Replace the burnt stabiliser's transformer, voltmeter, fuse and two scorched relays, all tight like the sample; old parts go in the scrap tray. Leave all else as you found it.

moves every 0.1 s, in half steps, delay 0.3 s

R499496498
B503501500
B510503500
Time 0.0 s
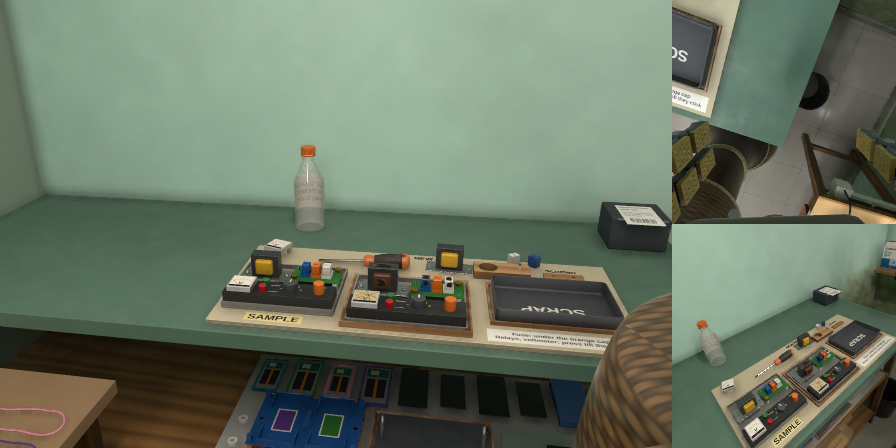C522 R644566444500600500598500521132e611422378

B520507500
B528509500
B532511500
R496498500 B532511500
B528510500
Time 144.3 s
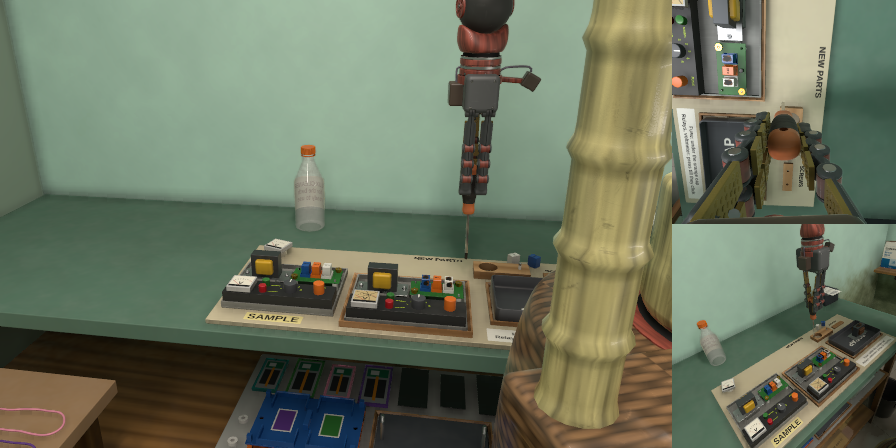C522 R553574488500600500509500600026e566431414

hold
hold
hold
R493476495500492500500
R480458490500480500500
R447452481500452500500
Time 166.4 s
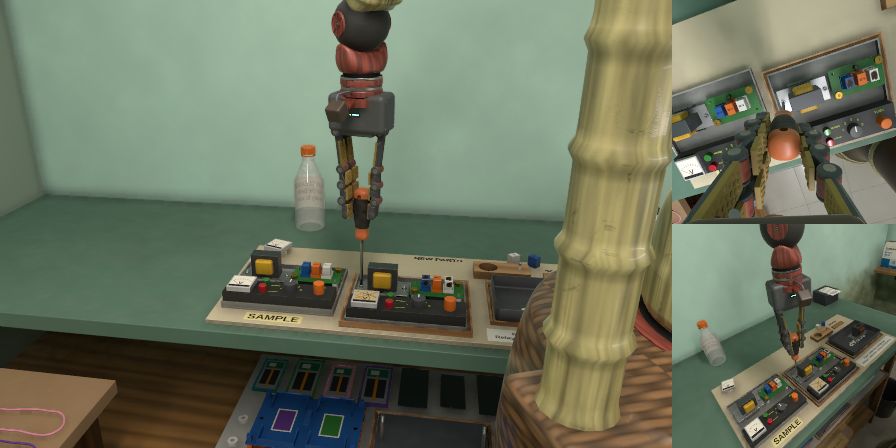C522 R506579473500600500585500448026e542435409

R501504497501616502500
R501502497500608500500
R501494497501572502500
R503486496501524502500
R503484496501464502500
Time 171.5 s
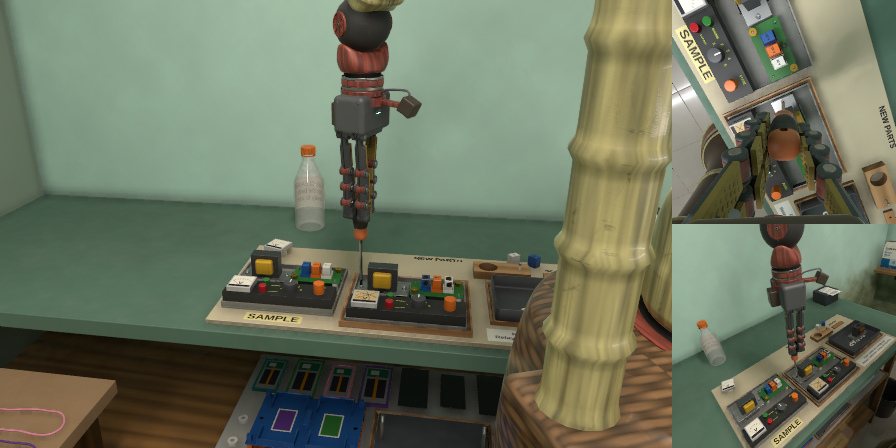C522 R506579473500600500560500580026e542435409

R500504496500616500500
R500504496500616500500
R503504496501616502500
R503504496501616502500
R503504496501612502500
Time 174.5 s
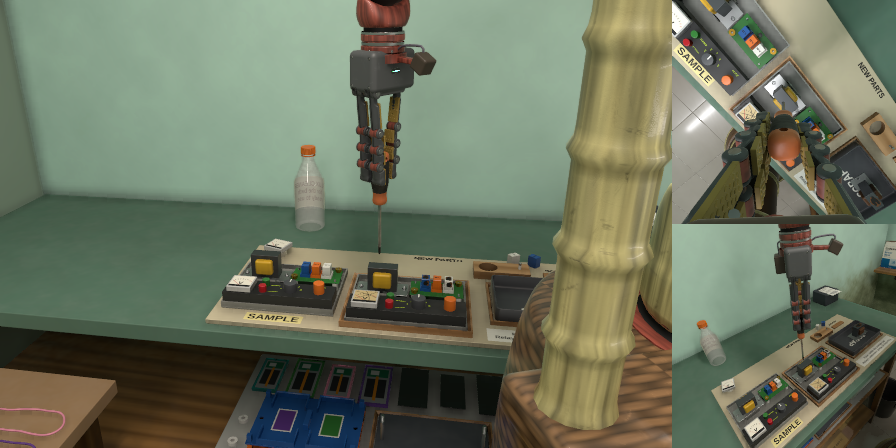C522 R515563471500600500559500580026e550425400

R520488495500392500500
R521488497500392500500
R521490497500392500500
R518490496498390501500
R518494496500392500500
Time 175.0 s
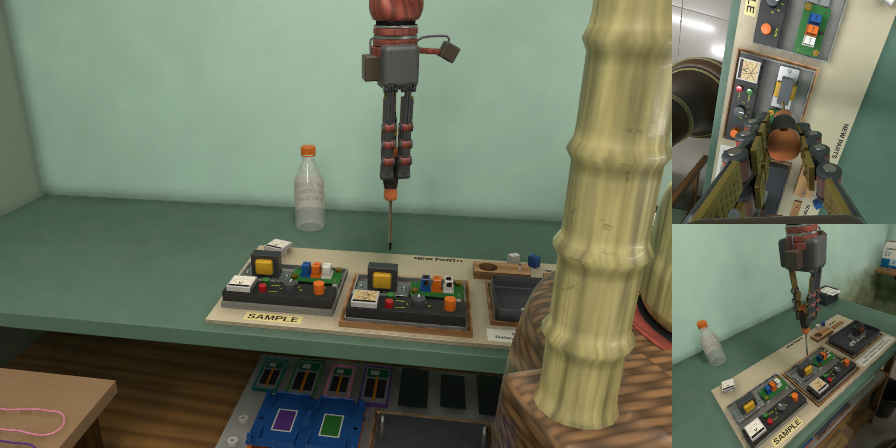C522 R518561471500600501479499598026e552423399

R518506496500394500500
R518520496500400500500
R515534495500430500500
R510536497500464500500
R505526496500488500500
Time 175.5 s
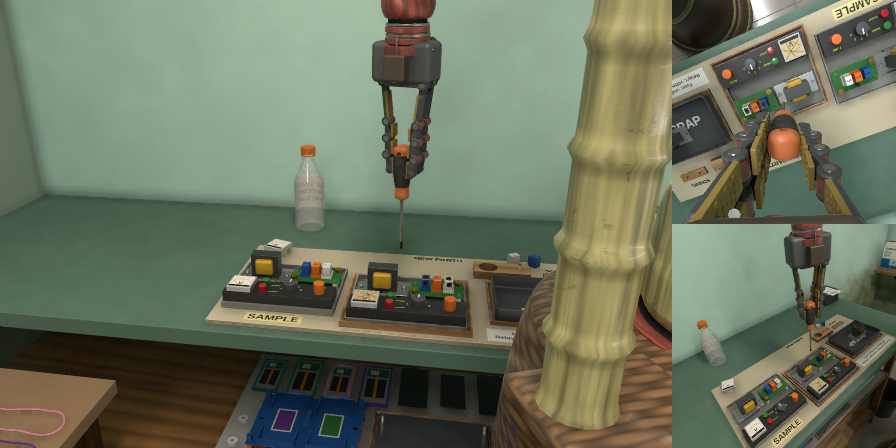C522 R522561470500600500409500541026e555422398

R502510499
hold
R503496496500498500500
hold
hold
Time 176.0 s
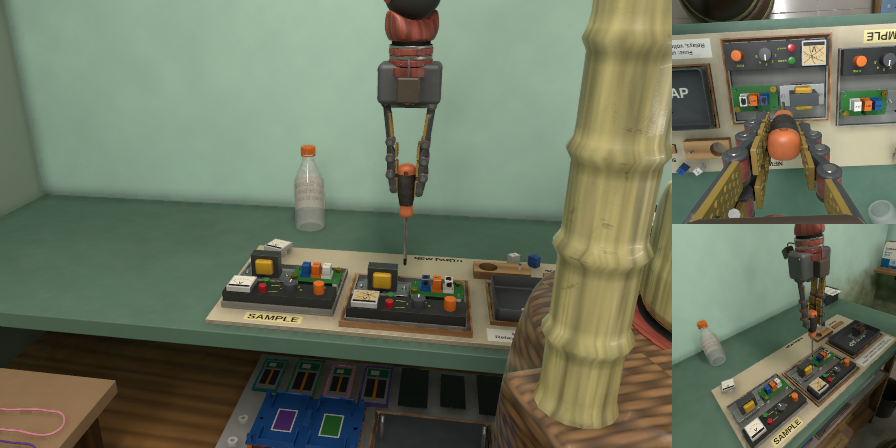C522 R524568470500600500402500518026e554425401

hold
R502518499
R504536500
R504548498
R503540501
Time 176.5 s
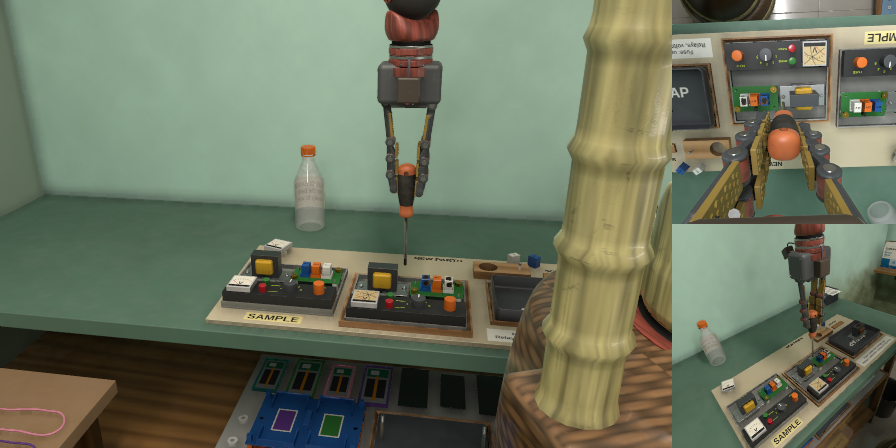C522 R523569470500600500401500517026e553426402

R503530496
R504518498
R503508496
hold
hold
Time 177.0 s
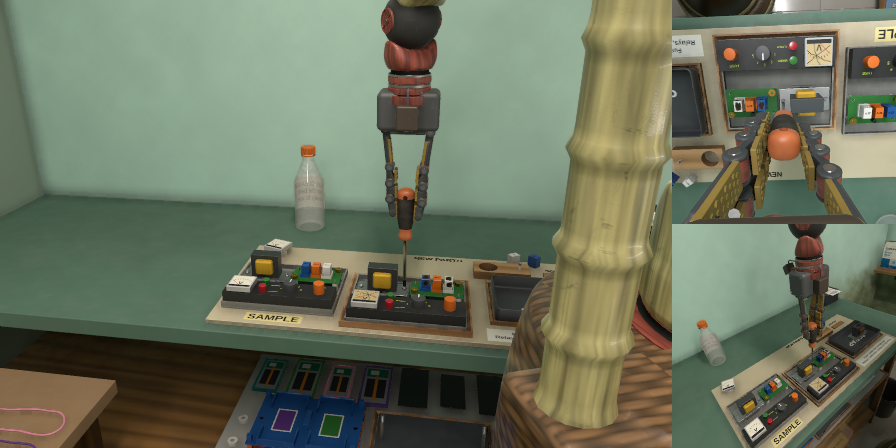C522 R524578471500600500401500517026e552430406

hold
R504504498500544500500
R505504497503588501500
R505504497503614501500
R505504497503614501500
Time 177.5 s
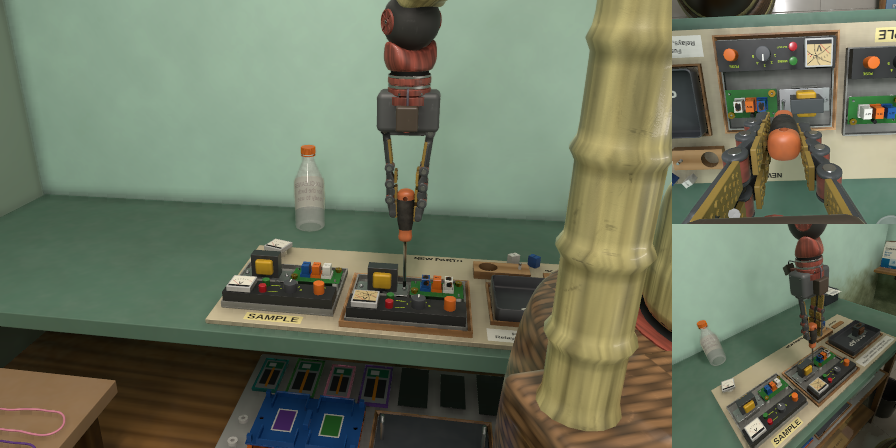C522 R524578471500600499403501525026e551431407

R504504498502614499500
R504504498502614499500
R505504497502616499500
R505504496503616501500
R505504496503614501500
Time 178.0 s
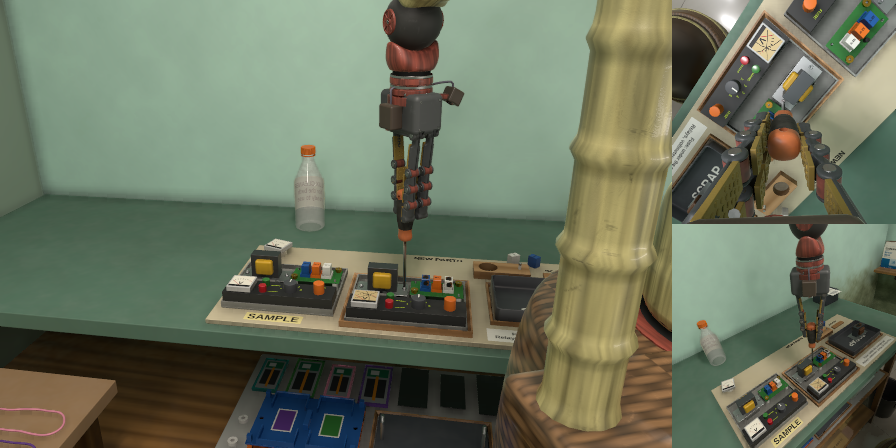C522 R524578471501600500466501594026e551431407

R505504496503614501500
R505504496502614499500
R503504496502616499500
R502504495502614499500
R502504495503614501500
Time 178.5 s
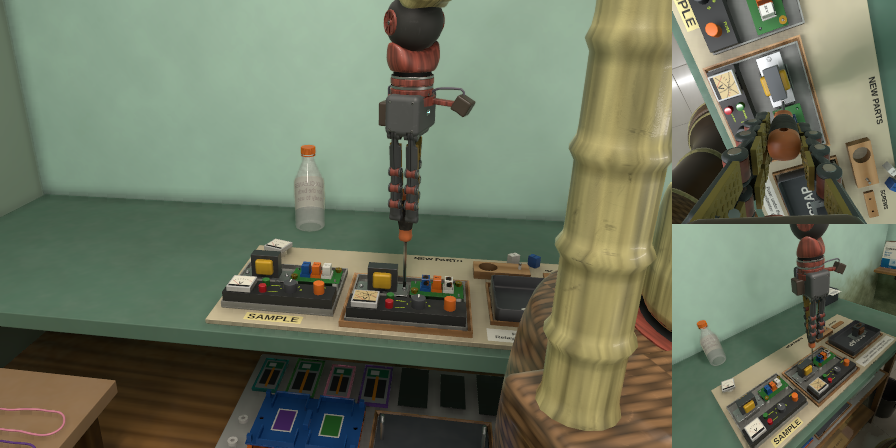C522 R524579470500600500552500586026e552431407

R502504495503614501500
R503504496501616502500
R501504497500616500500
R501504497502614499500
R500504496502614499500
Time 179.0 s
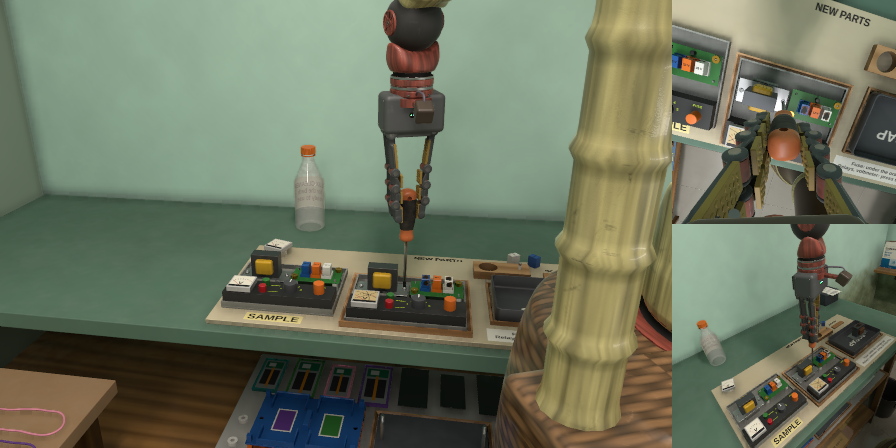C522 R524579470500600500600500495026e552431406

R502504495503614501500
R503504496503614501500
R501504497503614501500
R502504499500616500500
R502502499500608500500
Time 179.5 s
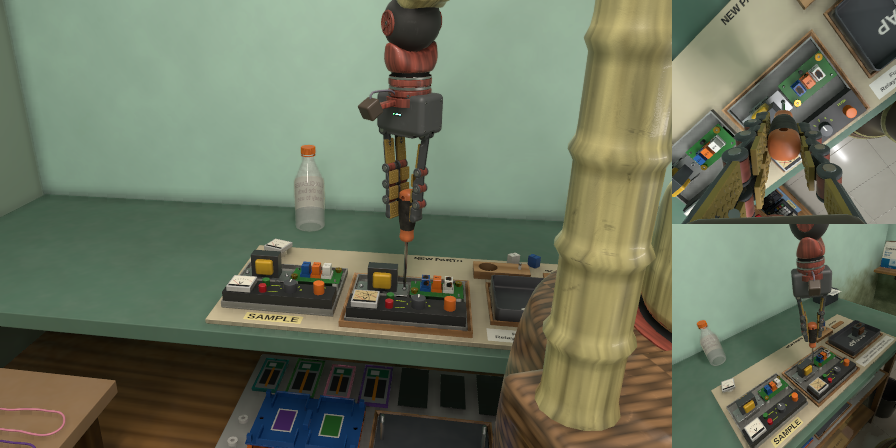C522 R524579470500600500551500414026e551431406

R502494499501572502500
R503486496503524501500
R503484496503462501500
R503488496500416500500
R505494496500392500500
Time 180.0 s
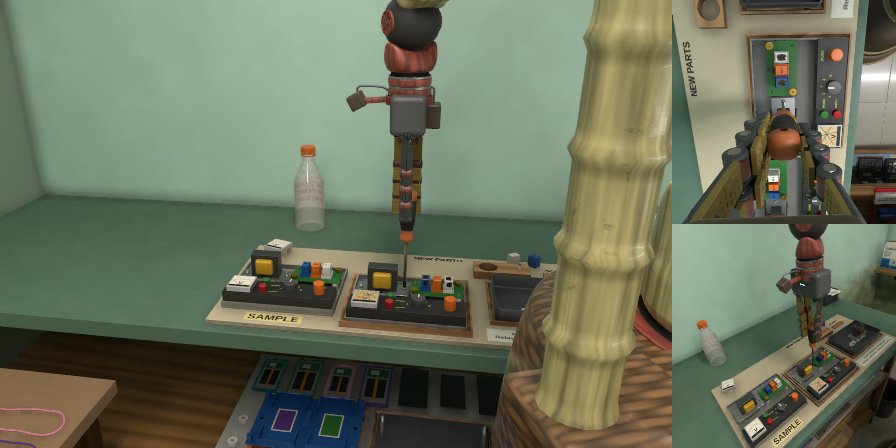C522 R524578470500600500484500401026e552430406

R505496497500388500500
R505496497500388500500
R505498497498388501500
R505498497498386501500
R504498498500386500500
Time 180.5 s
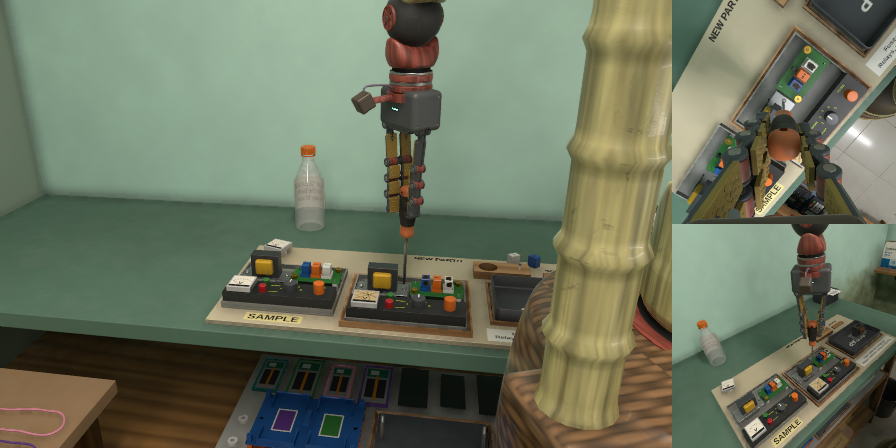C522 R524577470500600501564500423026e552429405

R504496498500386500500
R504496498500386500500
R504496500500386500500
R504498500500388500500
R503498501500388500500
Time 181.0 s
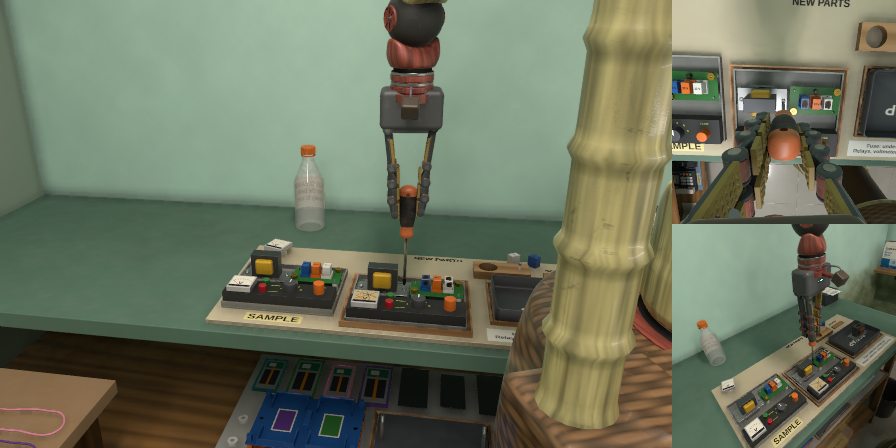C522 R524577470500600500600500500026e552430405

R503496501500386500500
R503496501500386500500
R502496499500386500500
R502498499500386500500
R500496500500386500500
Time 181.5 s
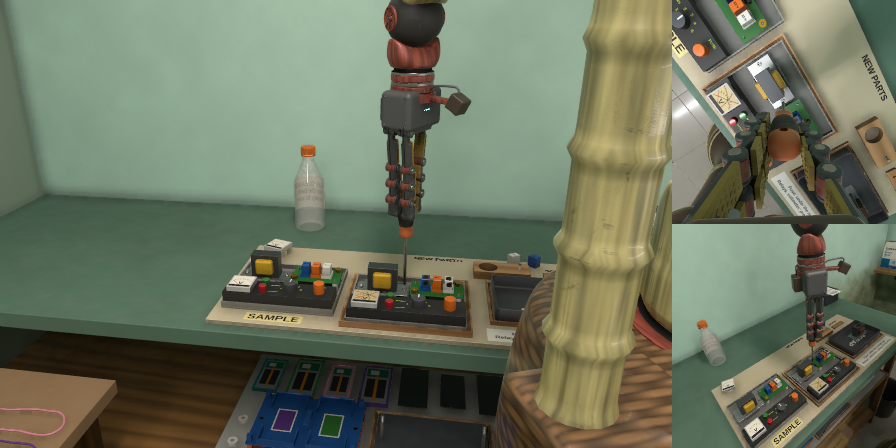C522 R524577470500600500547500588026e552430405

R500496500500388500500
R500496500500388500500
R502498499498386501500
R502498499498386501500
R501498497500386500500
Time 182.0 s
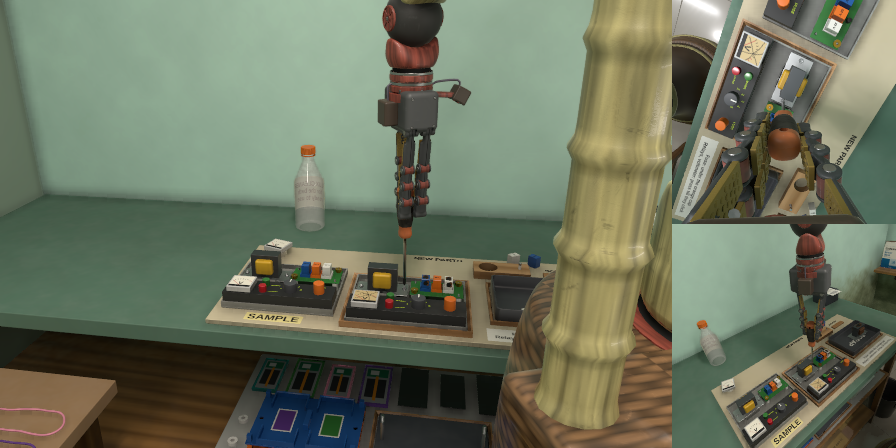C522 R524577470500600500453500588026e552430406

R501498497501394502500
R501504497501430502500
R504510498
R504510498500494500500
hold
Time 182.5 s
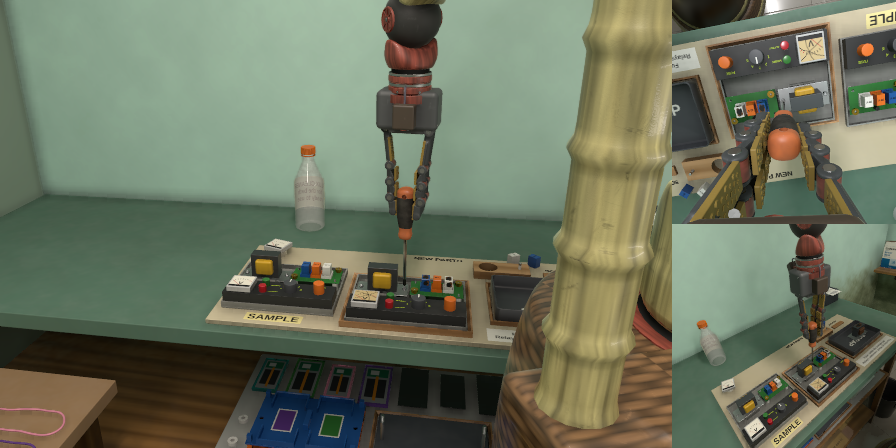C522 R524578471500600500402500520026e552430406

hold
R504504498502544499500
R504504498502588499500
R504504498502614499500
R505504497502616499500
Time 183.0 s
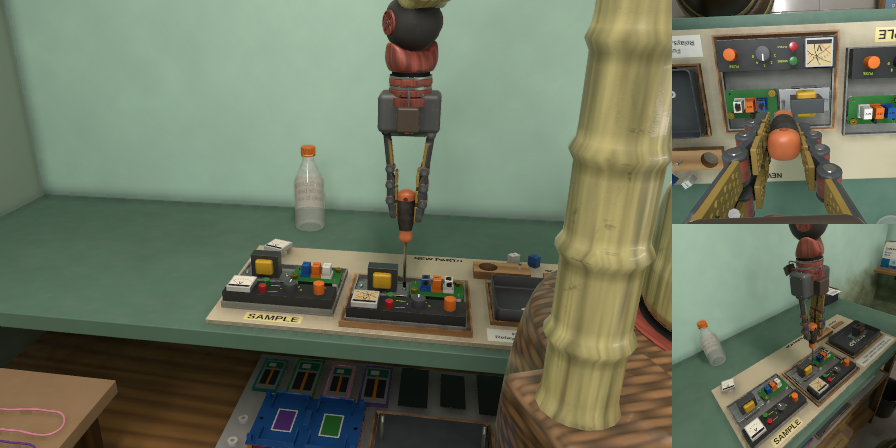C522 R524579471500600500403500525026e551431407

R505504497503616501500
R505504497503616501500
R505504497503616501500
R505504496500616500500
R505504496502616499500
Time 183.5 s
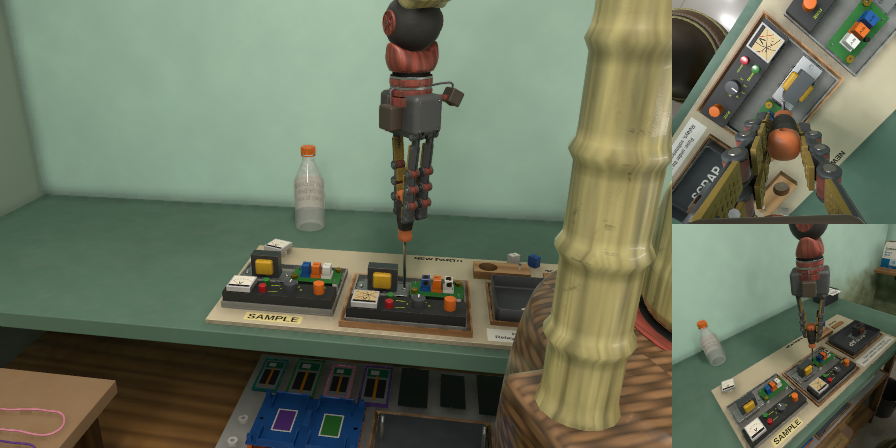C522 R524579470500600500467500594026e552431407

R505504496502616499500
R504504494503614501500
R502504495503616501500
R502504495502616499500
R501504497500616500500
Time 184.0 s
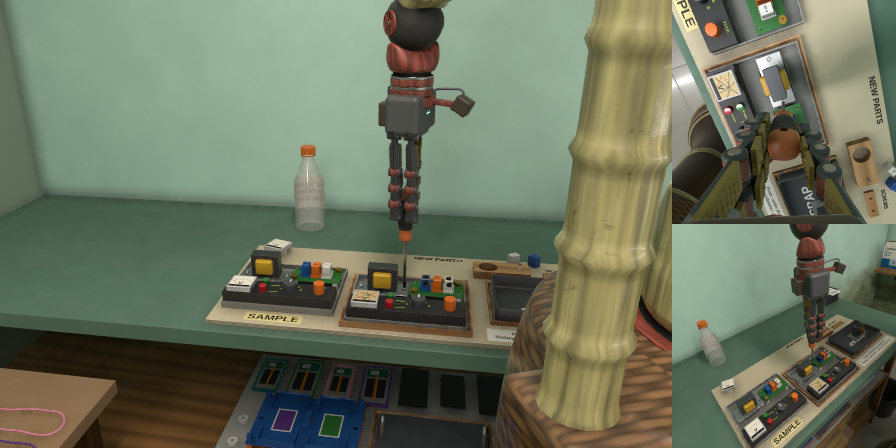C522 R524579470500600500560500580026e552431407

R503504496501616502500
R502504495503616501500
R502504495503616501500
R500504496502614499500
R501504497501616502500
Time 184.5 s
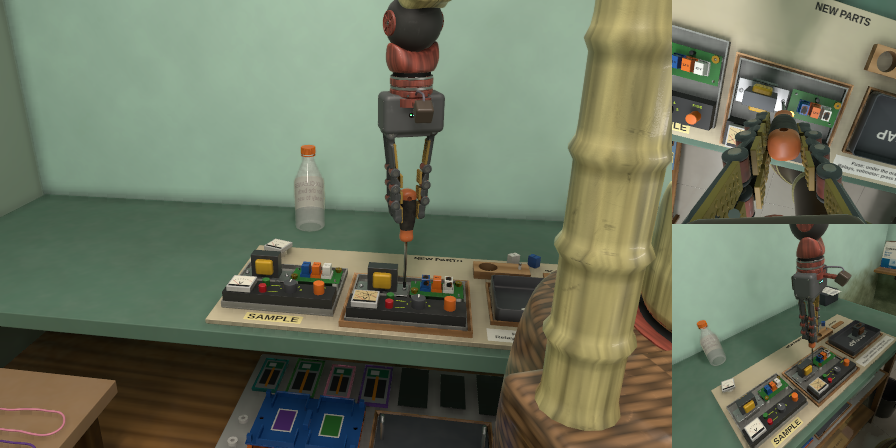C522 R524579470500600500600500495026e552431406

R501504497501616502500
R501504497503616501500
R499504498502616499500
R499504498502616499500
R502502499501608502500
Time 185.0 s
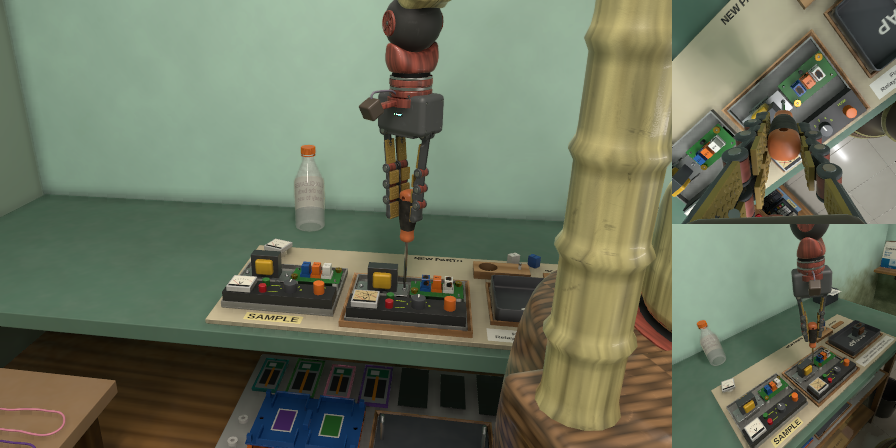C522 R524579470500600500559500419026e552431406

R504494498502572504500
R504486498501524502500
R503484496501464502500
R503488496500418500500
R505496496500392500500
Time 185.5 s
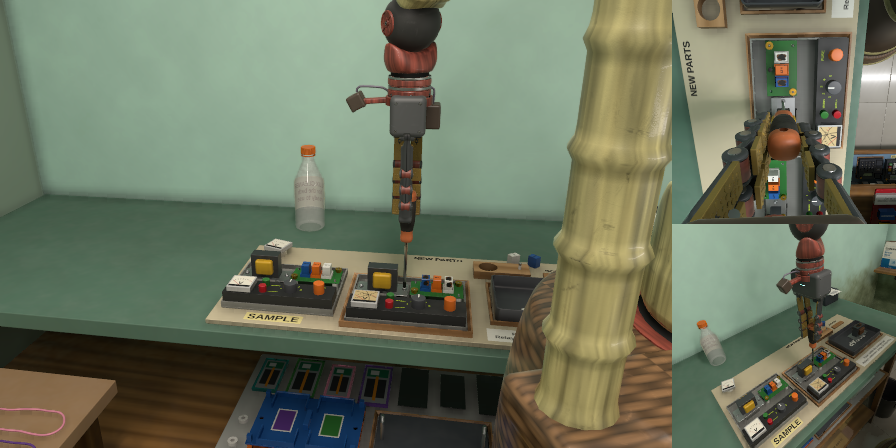C522 R524578470500600500484500401026e552430406

R505496496500386500500
R505498497500386500500
R505496497500388500500
R505498497500388500500
R505496497498386501500
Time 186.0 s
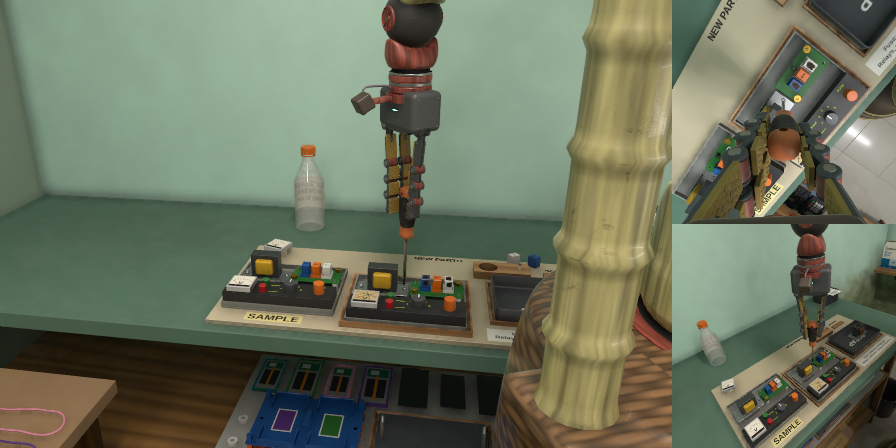C522 R524577469500600500564500423026e552430405

R506498499498386501500
R504496500500386500500
R504498500500388500500
R502496499500386500500
R503498501500386500500
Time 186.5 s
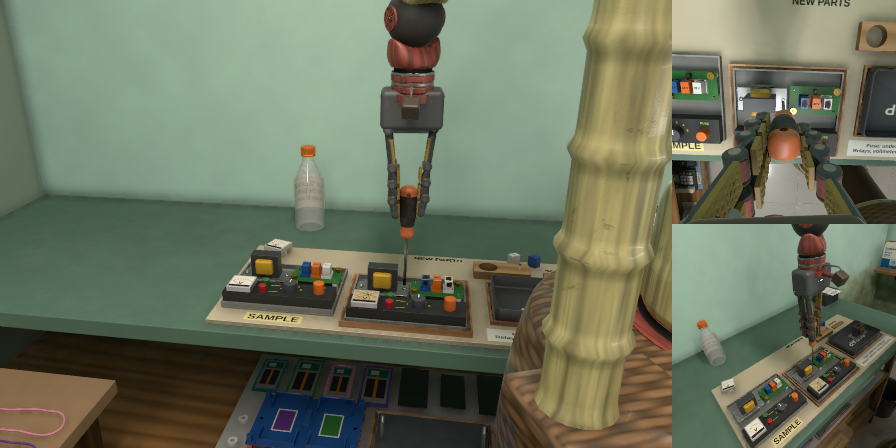C522 R524577470500600500599500510026e552430405

R503496501500386500500
R503496501500388500500
R503496501500388500500
R502498499500386500500
R502498499500386500500
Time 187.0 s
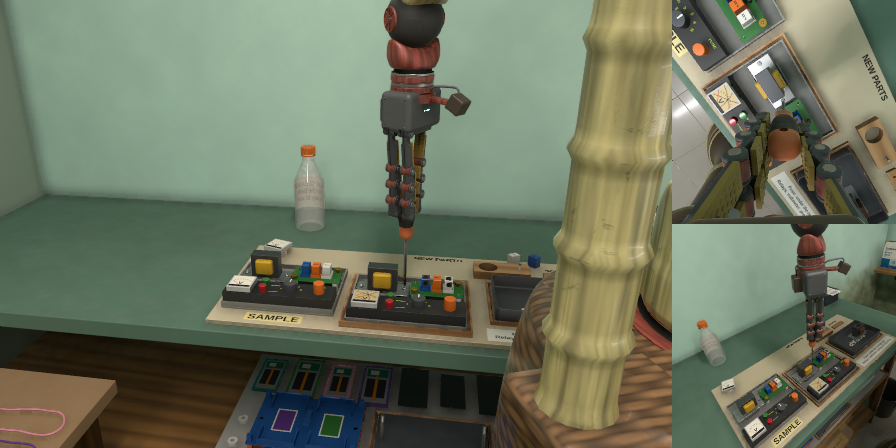C522 R524577470500600500547500588026e552430406

R500496500500386500500
R500496500498386501500
R500496500498386501500
R502498499501388502500
R501498497501388502500
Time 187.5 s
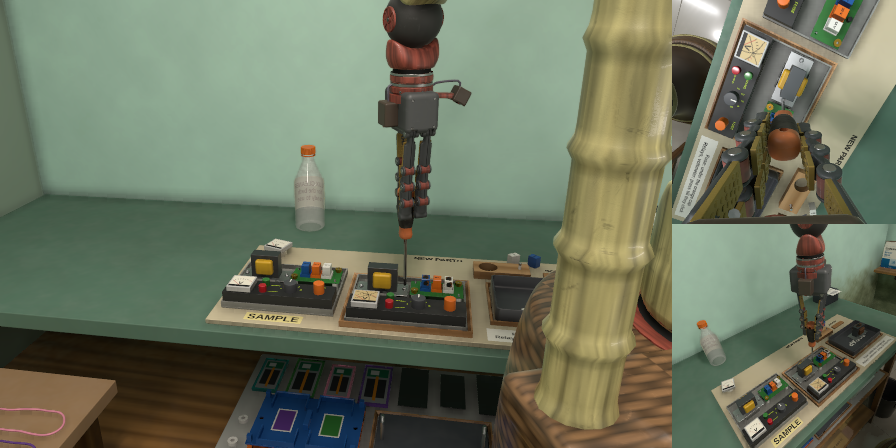C522 R524577471500600500453500588026e552430406

R500498496500394500500
R501504497500430500500
R502510499500470500500
R504510498
hold
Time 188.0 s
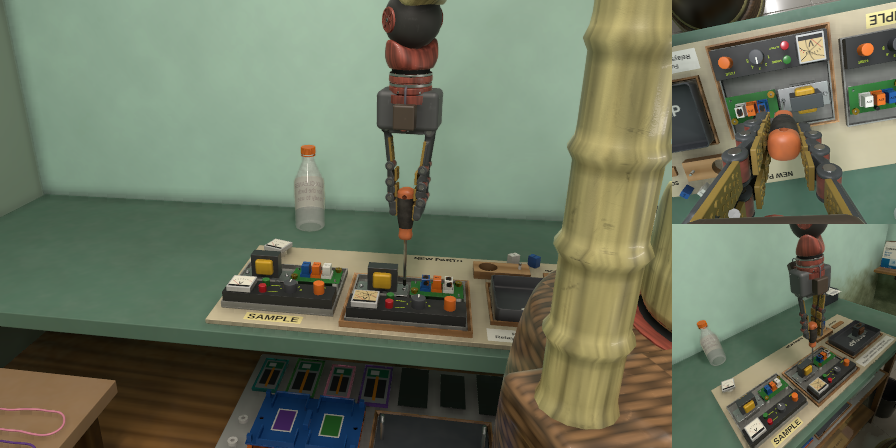C522 R524578470500600500402500520026e552430406

hold
R504504498501544502500
R504504498503588501500
R504504498502612499500
R504504498502614499500
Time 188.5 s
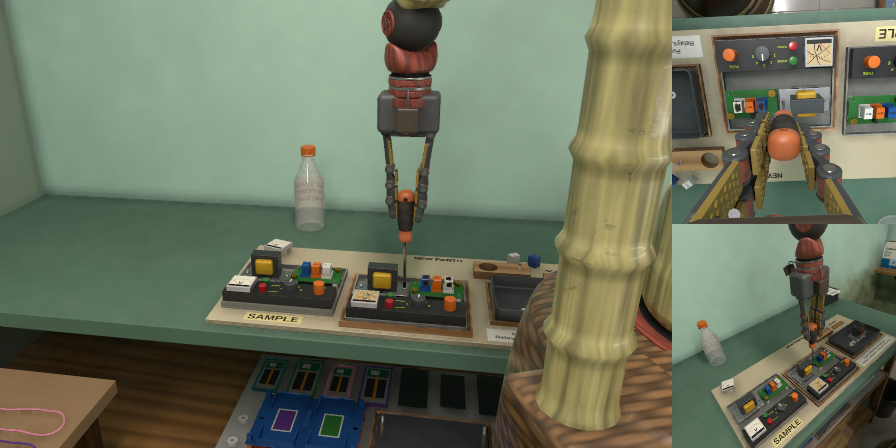C522 R524579471500600500402500519026e551431407

R505504497501616502500
R507504497503616501500
R505504496503616501500
R505504496502616499500
R505504496502616499500
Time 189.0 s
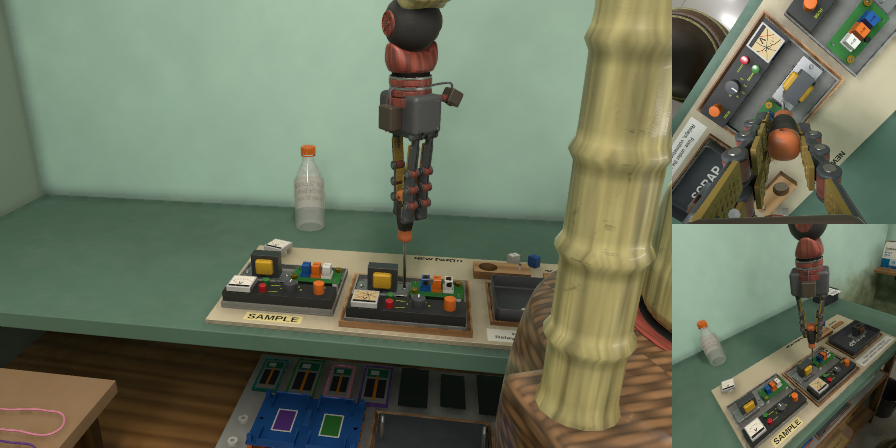C522 R524579471500600500466500594026e552431407

R505504496503616501500
R504504494503616501500
R502504495503616501500
R502504495500616500500
R503504496500616500500
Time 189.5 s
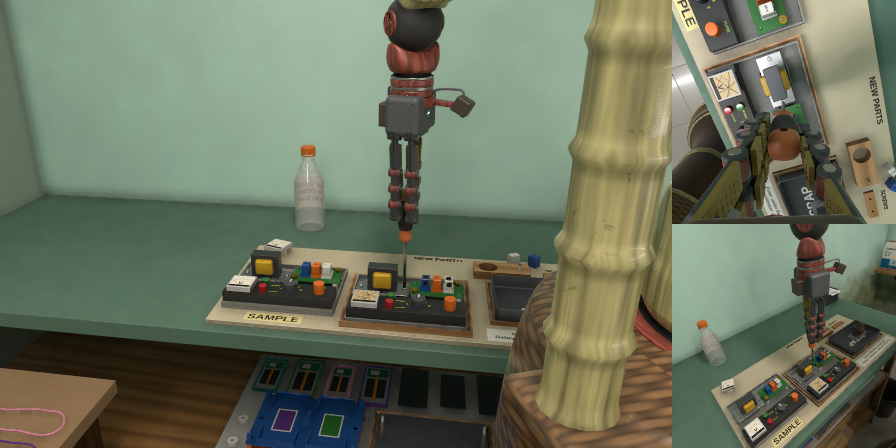C522 R524579470500600500552500586026e552431407

R503504496501616502500
R502504495503616501500
R500504496502616499500
R500504496502616499500
R501504497500616500500
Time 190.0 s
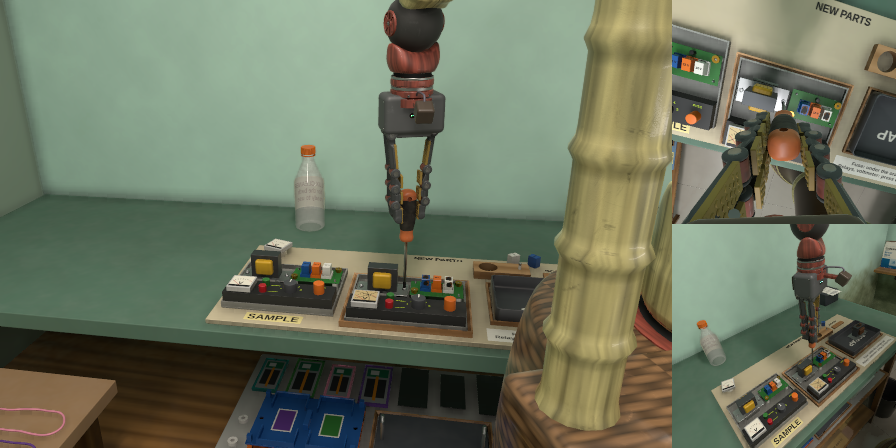C522 R524579470500600500600500505026e552431407

R501504497501616502500
R501504497503616501500
R501504497503616501500
R501504497503616501500
R502502499501608502500
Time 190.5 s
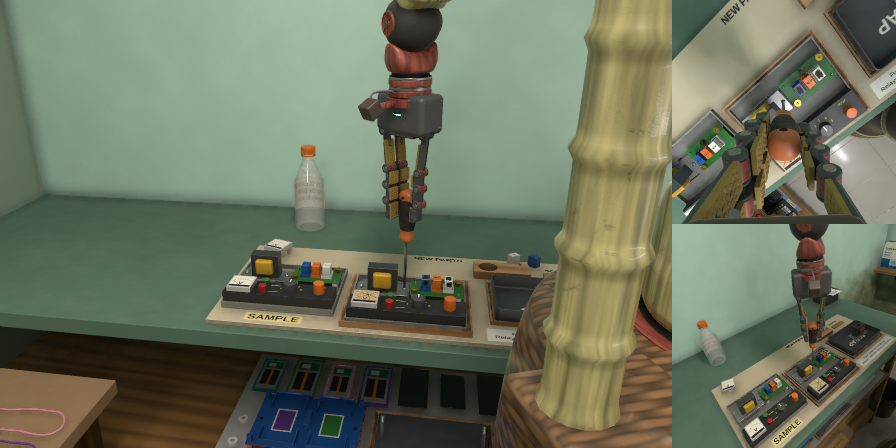C522 R524579470500600500559500419026e551431406

R502494499501572502500
R502486499501524502500
R503484496501464502500
R505488496500418500500
R506496495500392500500
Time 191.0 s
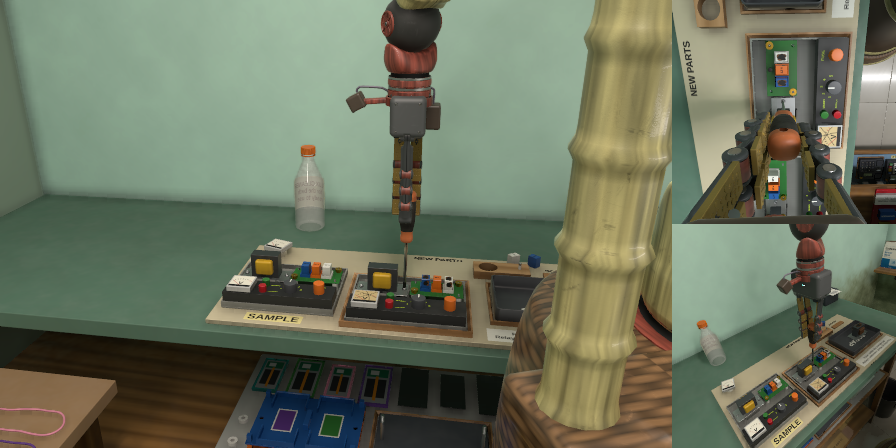C522 R523579470500600500484500401026e551431406

R505498496500386500500
R504498498500386500500
R504496498500388500500
R505496497500388500500
R505496497500386500500
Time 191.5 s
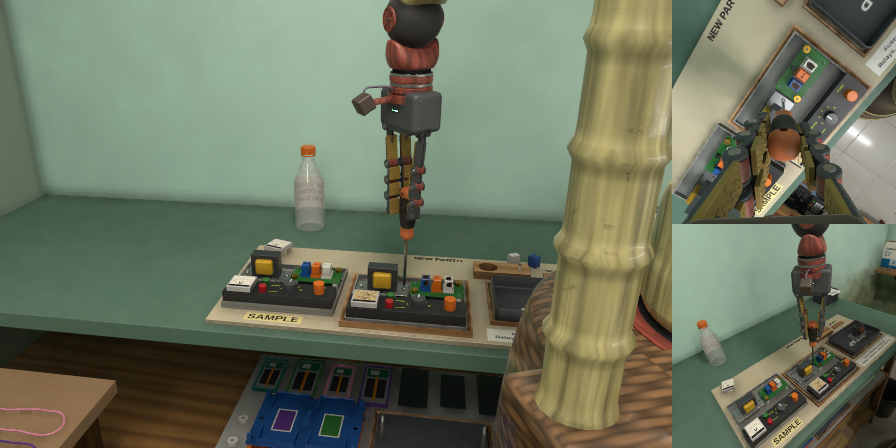C522 R524578469500600500564500423026e552430405

R506498499500386500500
R504498500500386500500
R504498500500388500500
R503496501500388500500
R503496501499386498500
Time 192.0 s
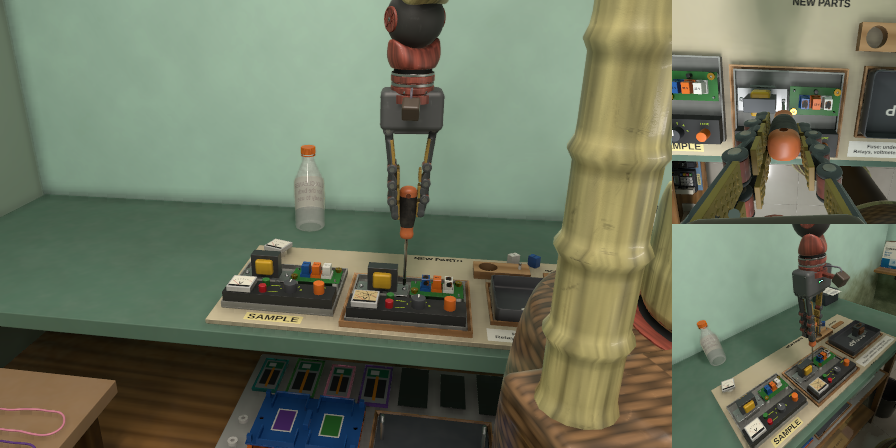C522 R524578470500600500599500510026e552430405

R503496501500386500500
R502498499500386500500
R504498498500386500500
R502496499500386500500
R501496502500388500500
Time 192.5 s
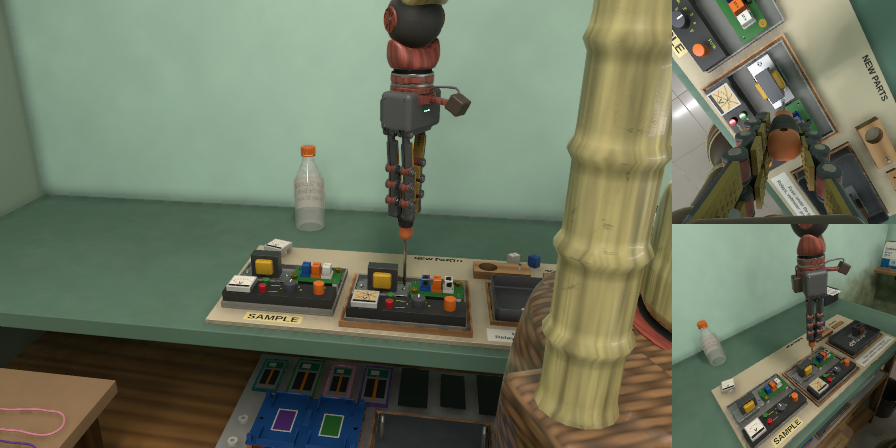C522 R524578470500600500547500588026e552430406

R501496502500388500500
R502498499500386500500
R500496500500386500500
R499496498500386500500
R499496498500386500500
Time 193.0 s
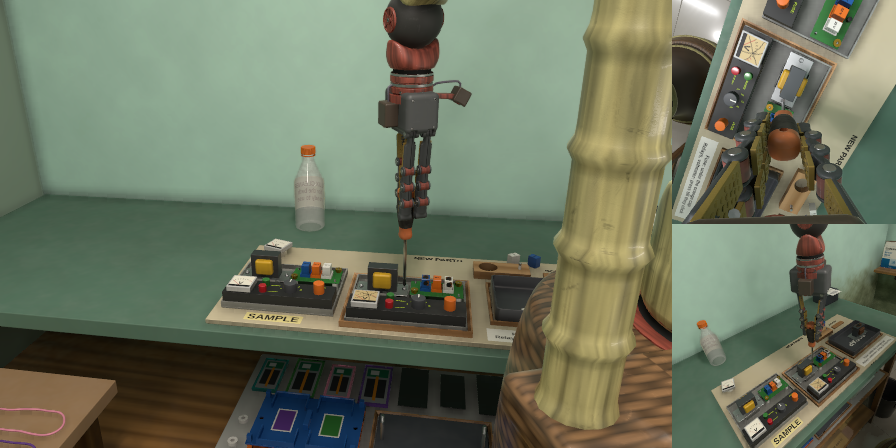C522 R524578471500600500453500588026e552430406

R501500497498394501500
R501506497498430501500
R504512498
hold
R504504498
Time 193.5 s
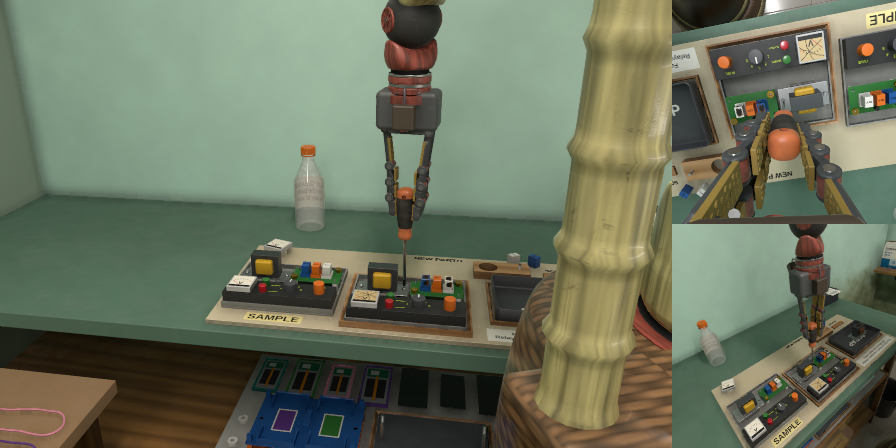C522 R524578471500600500402500520026e551431406

R503504496503500501500
hold
hold
hold
R504504498500544500500
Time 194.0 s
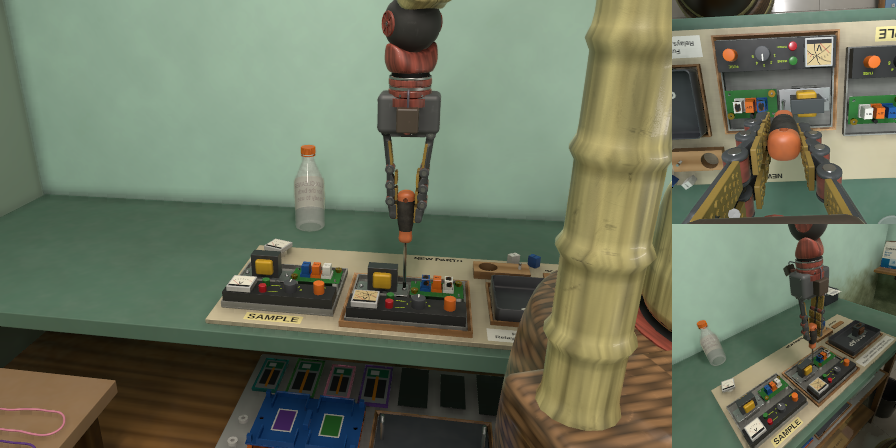C522 R524579471500600500401500517026e551431407

R504504498503588501500
R505504497503614501500
R505504497503616501500
R505504497501616502500
R505504497500616500500
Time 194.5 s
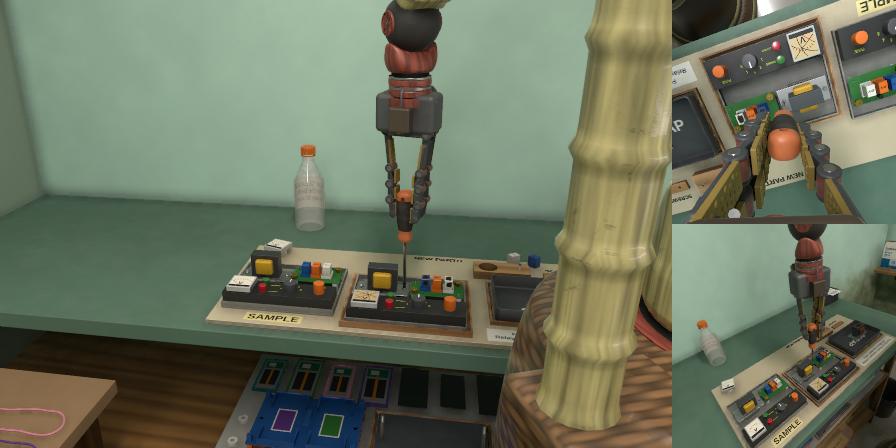C522 R524579471500600500420500560026e551431407

R505504496502616499500
R505504496502616499500
R504504494502616499500
R505504496503616501500
R504504494503616501500
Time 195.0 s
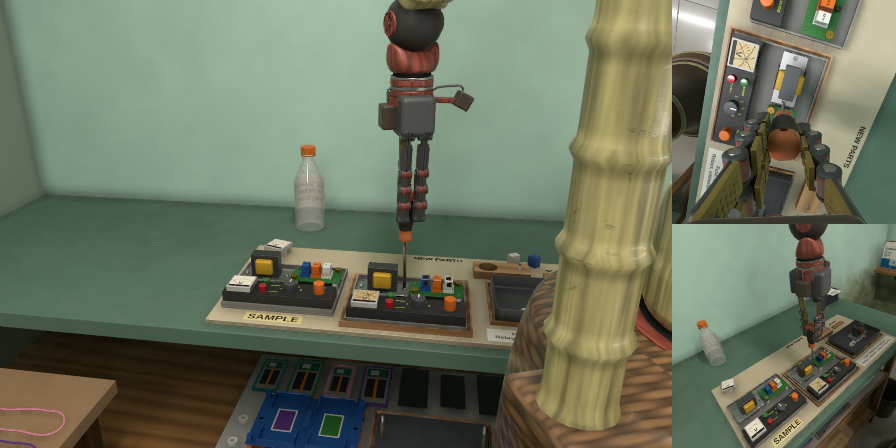C522 R524579470500600500495500600026e552431407

R502504495501616502500
R502504495500616500500
R500504496500616500500
R502504495502616499500
R502504495503616501500
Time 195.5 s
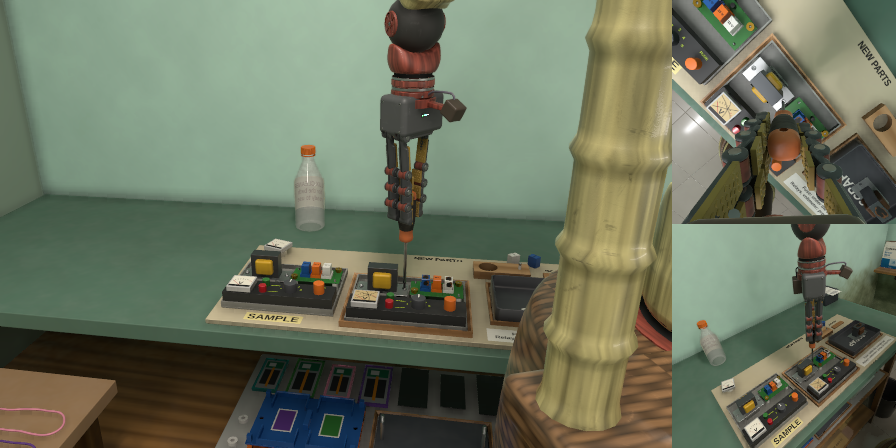C522 R524579470500600500586500551026e552431407

R503504496501616502500
R501504497501616502500
R501504497500616500500
R498504496502616499500
R501504497503616501500
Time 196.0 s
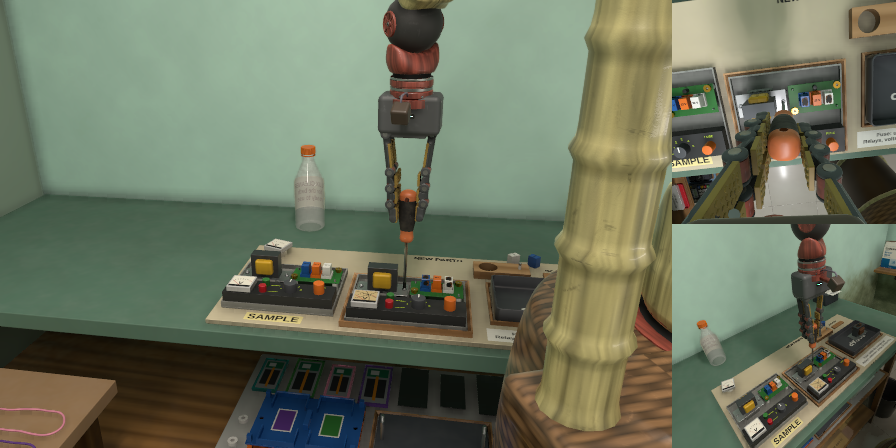C522 R524579470500600500590500457026e552431407

R501504497503616501500
R502504499501616502500
R502504499501608502500
R502496499501572502500
R503488496501524502500
